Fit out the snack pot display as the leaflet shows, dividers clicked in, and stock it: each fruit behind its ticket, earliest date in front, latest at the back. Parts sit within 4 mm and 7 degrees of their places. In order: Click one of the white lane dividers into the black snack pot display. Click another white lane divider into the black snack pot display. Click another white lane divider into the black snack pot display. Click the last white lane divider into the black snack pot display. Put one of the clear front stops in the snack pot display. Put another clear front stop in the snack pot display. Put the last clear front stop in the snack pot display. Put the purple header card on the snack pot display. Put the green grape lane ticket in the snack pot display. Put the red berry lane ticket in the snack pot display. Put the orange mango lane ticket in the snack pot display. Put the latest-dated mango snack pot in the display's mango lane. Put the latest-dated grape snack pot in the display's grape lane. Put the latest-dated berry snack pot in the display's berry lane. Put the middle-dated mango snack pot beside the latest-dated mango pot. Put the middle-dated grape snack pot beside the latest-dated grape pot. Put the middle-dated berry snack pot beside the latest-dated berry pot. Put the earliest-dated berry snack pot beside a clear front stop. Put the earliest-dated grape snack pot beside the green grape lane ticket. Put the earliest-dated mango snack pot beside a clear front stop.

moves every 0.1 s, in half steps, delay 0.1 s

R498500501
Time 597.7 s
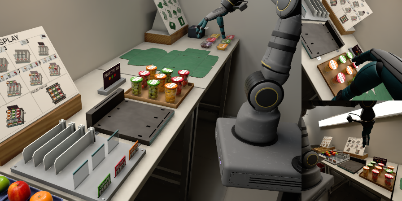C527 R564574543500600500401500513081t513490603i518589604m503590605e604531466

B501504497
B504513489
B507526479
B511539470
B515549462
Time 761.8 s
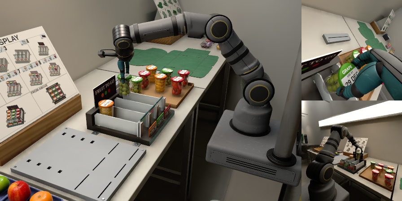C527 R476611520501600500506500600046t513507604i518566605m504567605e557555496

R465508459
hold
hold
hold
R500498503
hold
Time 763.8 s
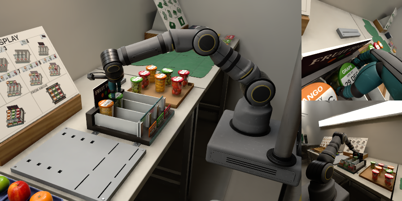C527 R469628513501600502507498600048t514506604i518567606m503567605e546565493

Rt500499500i500502500m500502500
Rt500498500i500502500m500502500
Rt500495500i500507500m500507500
Rt499493500i500509500m500509500
Rt499496500
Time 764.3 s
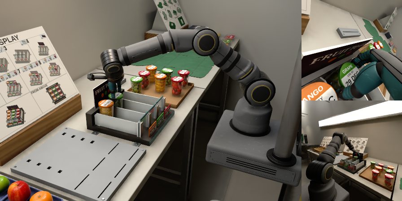C527 R469628513501600502507498600058t514502604i518572606m503572605e546565493

Rt499499500
Rt500501500
R501496501
R501494501t500501500
hold
hold
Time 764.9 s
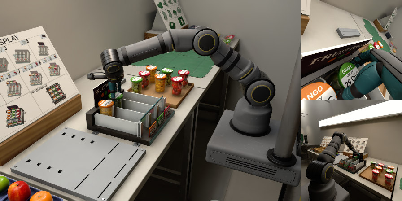C527 R469628513501600502507498600065t513500604i518578606m503578605e546565493

hold
hold
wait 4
R501464504i500501500m500501500
R506430511
R517414542500502500500
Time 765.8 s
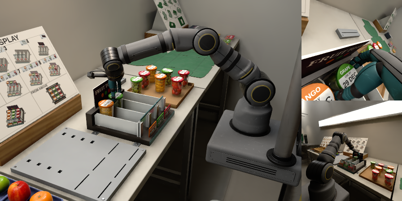C527 R469624513501600502507498600065t513500604i518578606m503578605e547565493

R530424575500504500500
R542452608500506500500e540464542
R549476623499506501500e541468547
R552492632499506501500
R552498632499506501500
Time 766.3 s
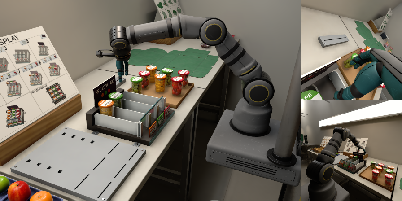C527 R477613532501600501510499599066t513500604i518578606m503579605e553558499

R553500633499506501500
R553500633500506500500
R553498633500506500500
R553500633500506500500
R553502633499506501500
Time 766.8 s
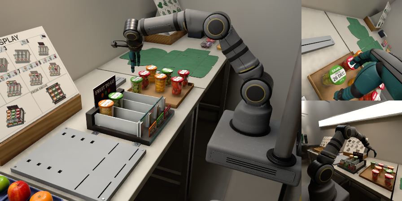C527 R488612560501600500515500599066t513500604i518578606m503579605e560555507

R552508629
R541524603500504503500
R530542575
R515536541
R507522518500502500500
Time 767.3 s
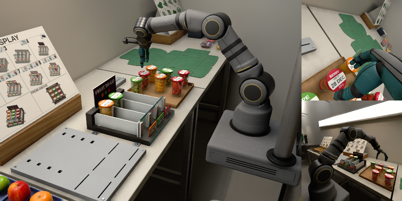C527 R497617583500600499518501598066t513500604i518578606m503579605e561558515

hold
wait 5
R500498500
hold
hold
R499526499
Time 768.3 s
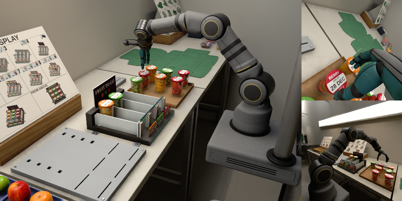C527 R497619584500600499519501598066t513500604i518578606m503579605e561559517

R499552499501498499500t500503500i500498500m500497500
R499566499t500506500i500496500m500495500
R500560500m500495500e491512511
R500542500t500505500i500496500m500495500
R500522503t500505500i500496500m500495500
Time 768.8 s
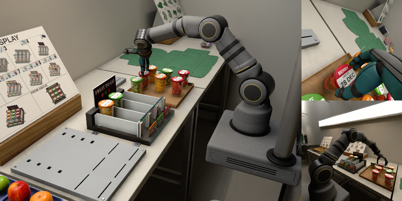C527 R497629584500600500518500598057t513505604i518575606m503574605e559560517

R500510500t499500500i500496500m500495500
R500504500i500496500m500495500
R500502500t500499500i500496500m500501500
Ri500495500m500501500
Ri500499500
Rt500508500i499496499m500496499
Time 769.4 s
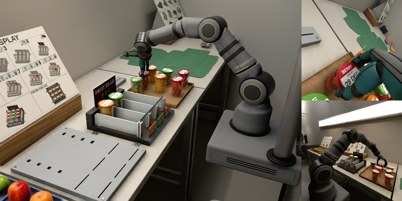C527 R497631584500600500518500598052t513505604i518569606m503571605e559561518

Rt501517499i499492499m500493499
Rt501522497i499487498m500492498
Rm500493499
R501494501t501521497i500485498m500491499
R501470501
R500438500m501490498
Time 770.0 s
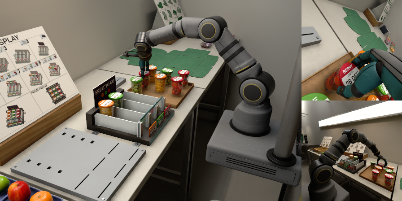C527 R497631584500600500518500598047t513509604i518568605m503569605e559561518

R496408490m501491498
R492392477
R483398452500498500500
R476414428500496500500
R468442405500494500500
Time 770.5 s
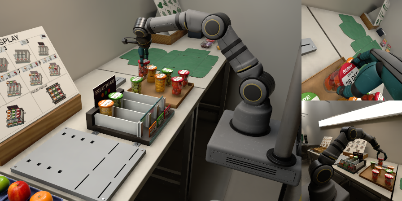C527 R496614581500600500518500598046t513509604i518567605m504568605e561557515

R462466391499494499500
R459484385499494499500
R456494383499494499500
R456498383500494500500
R458500381500494500500
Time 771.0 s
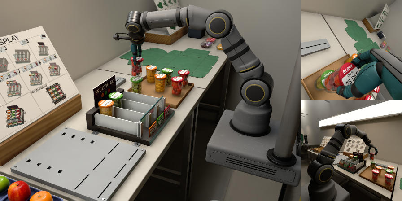C527 R488606558500600500513500599046t513509604i518567605m504568605e561554506

R459504383500494500500
R461510390500494500500
R468526411
R476536436499496501500
R489532466
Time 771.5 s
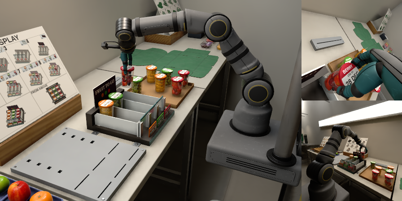C527 R479608533500600501509499600046t513509604i518567605m504568605e557555499

hold
R500504497
R501500501499500499500
hold
hold
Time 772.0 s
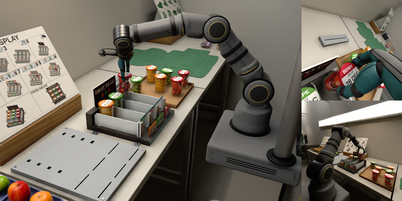C527 R477612529500600500508500600046t513509604i518567605m504568605e556556498

R500526503503500497500e490508507
R497554503504500493500
R497574503504500493500
R499576501
R501560501
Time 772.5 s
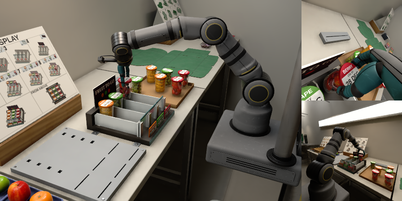C527 R477619529503600502508498600046t513509604i518567605m504568605e553558499

R501542501
R501520501
R501508501
hold
hold
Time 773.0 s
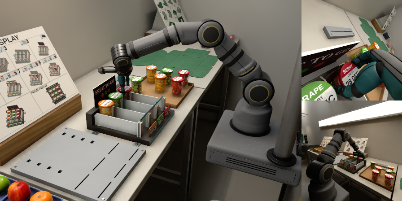C527 R477628529504600502508497600046t513509604i518567605m504568605e552560499

R501498501
hold
hold
Rt500521497
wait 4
Rt500515499i499490499m500494499
R499502501t500504500i500497500m500498500
R499504501t500499500i500501500m500501500
Rt500499500i500501500m500501500
Rt500499500i500502500m500502500
Rt500498500i500502500m500502500
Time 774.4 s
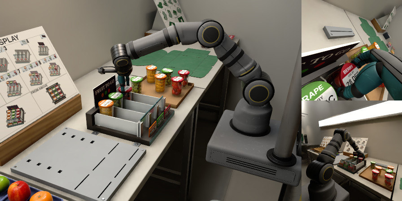C527 R477628529504600502508497600050t512507604i518569605m503570605e552560499

Rt500495500i500507500m500506500
R501500501t500494500i500508500m500508500
Rm500506500
hold
hold
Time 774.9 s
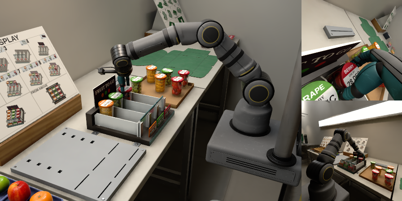C527 R477628529504600502508497600063t512501605i518577605m503577605e552560499

R501496501
hold
R501496501
hold
hold
R501464504i499501500m500501500
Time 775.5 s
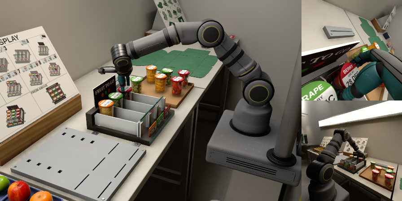C527 R477628529504600502508497600065t512500604i518578605m503578605e552560499

R504434513
R518428547500502500500i500501500
R534448585500504500500
R546472615499504501500
R551488627499504501500
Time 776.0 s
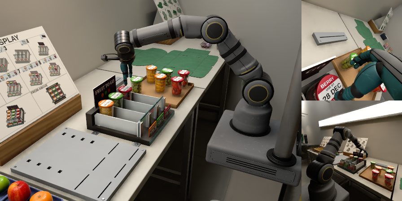C527 R481617538504600502509498600066t512500604i518579605m503579605e555557500

R552496632499504501500
R553498633500504503500
R552500632500504503500
R552500632500504503500
R552500632499504501500
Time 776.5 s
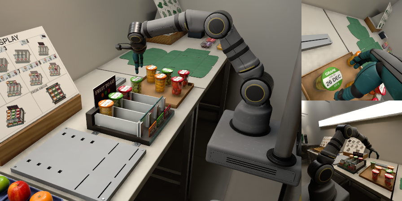C527 R491616566502600501512499599066t512500604i518579605m503579605e561555508

R553500633499504501500
R552498632500504503500
R552500629500504503500e508528559
R545510610500504503500
R537518588
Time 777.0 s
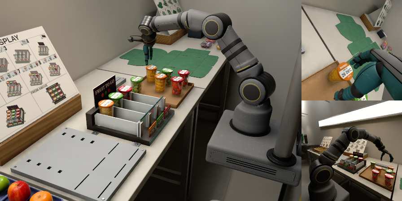C527 R502616594501600500515500599066t512500604i518579605m503579605e562559519

R521516552
hold
R503502508
hold
R500500500
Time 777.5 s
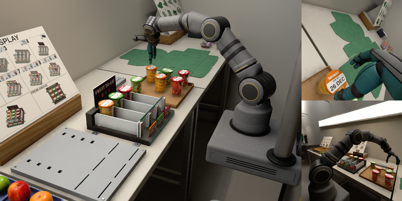C527 R506619603500600500516500599066t512500604i518579605m503579605e563563525

R499504499
R499526499
R497550497t500503500i500497500m500497500
R499564499t500505500i500495500m500495500
R499560499t500505500i500495500
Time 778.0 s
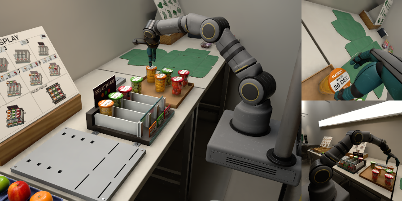C527 R506624603500600500516500599063t512501604i518577605m503577605e562563525

R500542500500502500500t500505500i500495500m500495500
R500522500t500505500i500495500m500495500
R500510500t501500500i500495500m500495500
Rt500499500i500495500m500495500
Ri500501500m500495500
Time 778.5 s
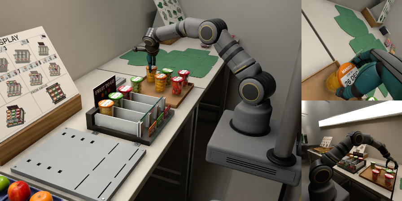C527 R506631603500600500517500599052t513506604i518570605m503570605e561565526

Rt500505500i500498500m500499500
Rt501514499i500493499m500498499
Rt501522498i499488499m500495499
Rt501521497i499487498m500493498
Rt501522497i499485498m500491498
Rt501521497
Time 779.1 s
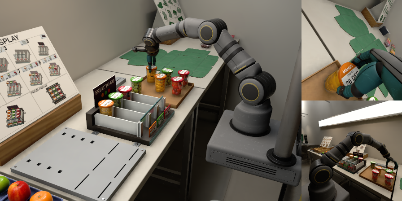C527 R506632603500600500517500599047t513509604i518568605m503569605e561565526

R501494501
R501468501
R500434500
R499400493
R494384480
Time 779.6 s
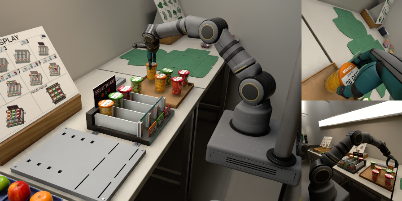C527 R506625603500600500517500599046t513509604i518568605m503568605e561564525

R489388455500498500500
R480404426
R475432401
R471460385500498500500
R469482375
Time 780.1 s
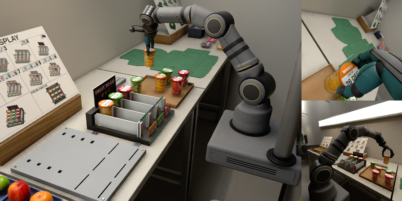C527 R502605590500600500516500599046t513509604i518568605m503568605e564557518

R468494371499498499500e514470452
R466498370499496499500e511478458
R466500373
R466500373
R466498373500498500500
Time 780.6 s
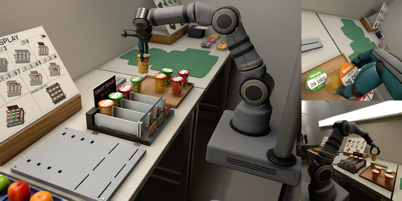C527 R495604562500600500513500599046t513509604i518568605m503568605e567551507

R468498371
R468498371499496499500
R466500373
R466500373
R466500373500498500500
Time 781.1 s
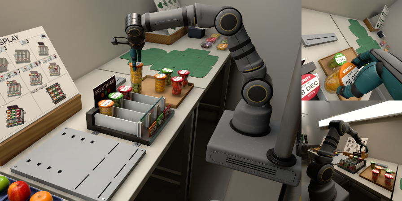C527 R488604534500600500512500599046t513509604i518568605m503568605e566550499

R466498373500498500500
R466500373t500521497
R466500373497496500500
R468508374
R469518381
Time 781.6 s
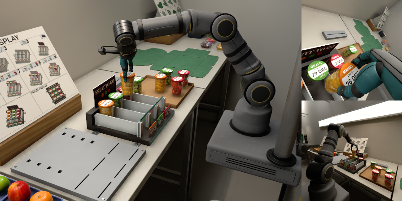C527 R480604506500600500510500600046t512509604i518568605m503568605e559553492

R476538408500498500500
R486550441
R494542472
R499522490
hold
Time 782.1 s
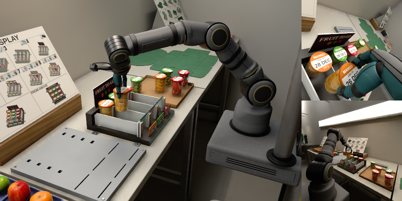C527 R476612490500600500509499600046t512509604i518567605m503568605e552559486

hold
hold
hold
hold
R501498504
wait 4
R499524501503500500500e493506507
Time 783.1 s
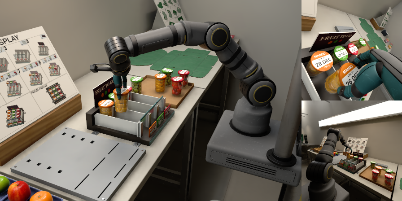C527 R476612490500600500509500600046t512509604i518567605m503568605e552559486

R497552500504498501500
R496574501
R497574500
R499560501500500500500
R501540501
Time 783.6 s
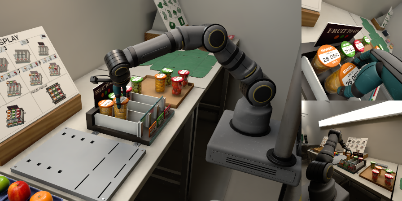C527 R476623490500600502508498600046t512509604i518567605m503568605e550561486

R501522501
hold
hold
R500498503
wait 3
R501500501t501518497i500488498m501493499
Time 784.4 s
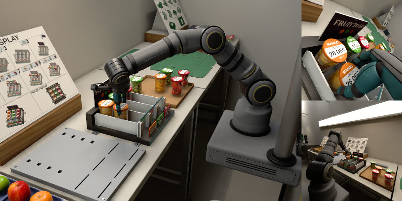C527 R476628490500600502508498600047t512509604i518567605m503568605e549562486

Rt500508500i500495500m500497500
R501502501t500499500i500501500m500501500
Rt500499500
Rt500499500i500502500m500502500
Rt500498500i500502500m500502500
Rt500496500i500505500m500504500
Rt500493500i500508500m500507500
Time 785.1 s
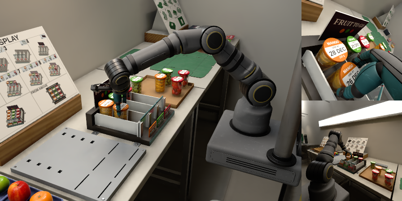C527 R476628490500600502508498600052t512506604i518571605m503571605e549562486

Rt501495500
hold
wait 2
R500496503m501501500
hold
hold
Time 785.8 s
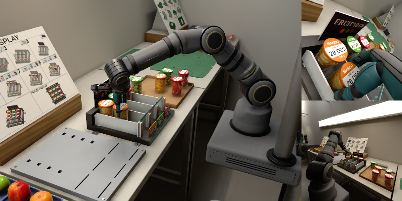C527 R476628490500600502508498600065t513500604i518578605m503578605e549562486

R501498501
hold
hold
R501466504
R504436513500496500500
R521430544500484500500
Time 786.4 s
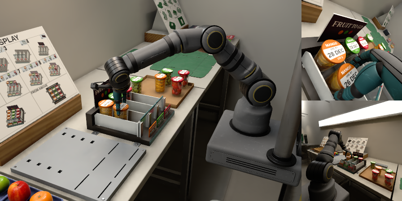C527 R476625490500600502508498600065t513500604i518578605m504578605e549562486

R538446581500472500500
R554470610500464500500
R559486622500460500500
R562496625499458499500
R561498626499456499500
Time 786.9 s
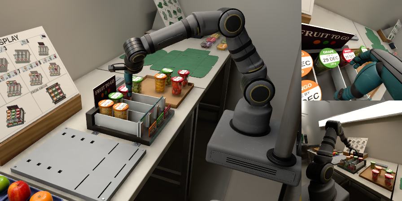C527 R485616509499600502485498599065t513500604i518578605m504578605e564550492

R561498626499456499500
R562498627500458500500
R561500626501458499500
R561500626500458500500
R561500626500458500500
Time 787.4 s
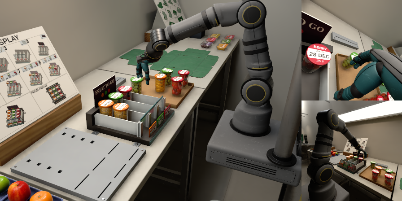C527 R498616536500600501454499589065t513500604i518578605m504578605e582542495

R561498626500456500500
R561498626500456500500
R559498627501456499500
R559498630501456499500
R561498629501456499500
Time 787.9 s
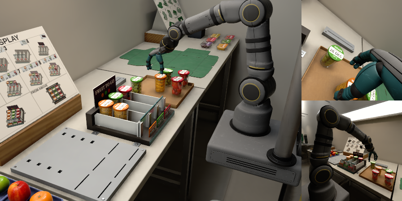C527 R511616563500600500428500570065t513500604i518578605m504578605e588542499

R559498627501456501500
R558500623501456501500
R549510606501462501500
R538518584500470500500
R524518550500482500500
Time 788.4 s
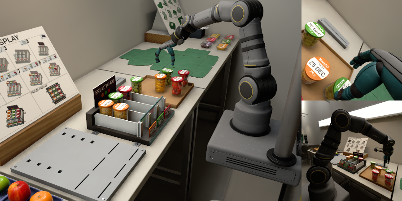C527 R523617589500600500411500545065t513500604i518578605m504578605e585546514

hold
hold
hold
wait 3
R497500500
R496500499
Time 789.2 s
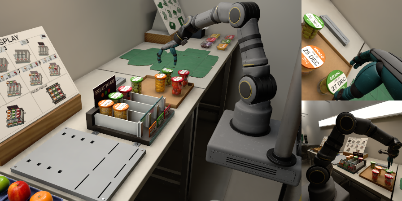C527 R525619593500600500408500540065t513500604i518578605m504578605e585548519

hold
R499500499
hold
hold
R503526503e507504513
R506552506t500503500i500497500m500497500
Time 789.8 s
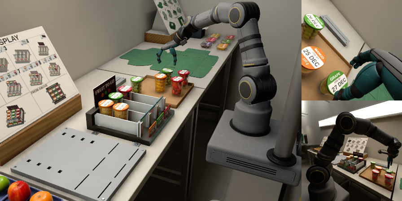C527 R524619593500600500408500540065t513500604i518578605m504578605e585548519

R506566506t500506500i500495500m500495500
R501560504i500495500m500495500
R499540501t500505500i500495500m500495500
R500524500t500505500i500495500m500495500
Rt499500500i500495500m500495500
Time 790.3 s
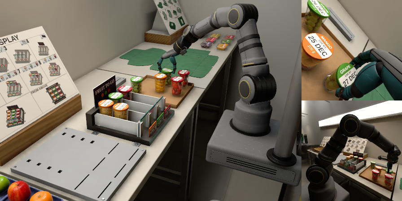C527 R525631593500600500408500540054t513506604i518572605m504572605e585551524

R500504500t500499500i499500500m500495500
Rt500504500i500498500m500499500
R500502500t501514500i500493500m500498500
Rt501521498i500488499m500496499
Rt501522497i500487498m500494499
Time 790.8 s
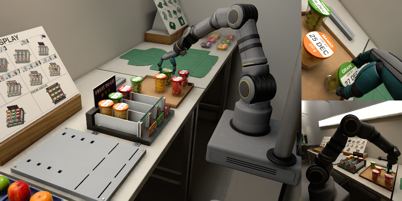C527 R525631593500600500408500540048t513508605i518569605m504569605e585551524

Rt501521497i499486498m500492499
Ri499485498m500491499
hold
R499494501
R499468501
R499434499
